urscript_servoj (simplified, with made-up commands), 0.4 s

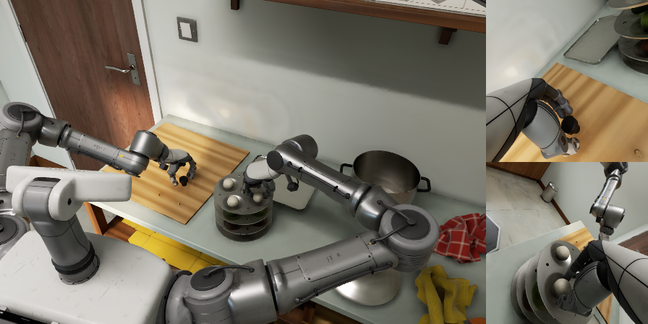R joints 75 81 -64 125 114 -53 -42, 545 -210 969, 20 1 -98, -8 100 0, 14, tips 15 29 134, 17 71 136, 7 47 73, -11 45 66. L joints 90 56 -104 114 48 -40 71, 660 94 860, 0 0 -100, -86 51 0, 44, tips 14 -20 134, 26 -80 136, 7 -81 135, -11 -43 72. Torso joints 627. Base. Camera -237 -385 1768, 74 21 -64, 27 -96 -1
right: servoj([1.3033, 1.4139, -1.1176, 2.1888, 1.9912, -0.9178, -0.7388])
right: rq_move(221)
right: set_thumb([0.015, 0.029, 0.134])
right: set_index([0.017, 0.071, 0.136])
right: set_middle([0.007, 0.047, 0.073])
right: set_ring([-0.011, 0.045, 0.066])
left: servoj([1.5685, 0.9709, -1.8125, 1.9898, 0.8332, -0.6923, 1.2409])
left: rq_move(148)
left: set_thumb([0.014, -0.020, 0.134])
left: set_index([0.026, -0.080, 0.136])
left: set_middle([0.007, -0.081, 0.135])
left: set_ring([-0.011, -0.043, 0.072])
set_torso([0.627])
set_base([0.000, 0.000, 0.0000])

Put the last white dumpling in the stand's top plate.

right: servoj([1.3045, 1.4148, -1.1162, 2.1890, 1.9931, -0.9193, -0.7384])
right: rq_move(215)
right: set_thumb([0.015, 0.028, 0.134])
right: set_index([0.017, 0.072, 0.135])
left: rq_move(186)
left: set_thumb([0.015, -0.028, 0.134])
left: set_index([0.026, -0.070, 0.136])
left: set_middle([0.007, -0.072, 0.135])
set_base([0.000, 0.000, 0.0001])
